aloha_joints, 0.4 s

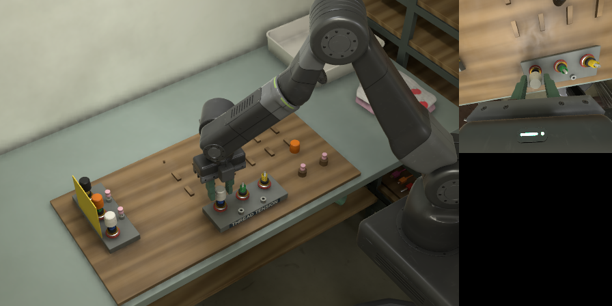R joints -52 45 90 0 45 -121, 410 344 873, 0 0 -100, -12 -99 0, 34. Torso joints 465. Base. Camera -524 936 2091, 59 -39 -70, -55 -83 0
[-0.909, 0.778, 1.576, 0.000, 0.790, -2.116, 0.31, 0.465, 0.000, 0.000, 0.000]

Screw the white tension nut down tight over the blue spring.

[-0.909, 0.777, 1.581, -0.001, 0.780, -2.908, 0.31, 0.465, 0.000, 0.000, 0.000]
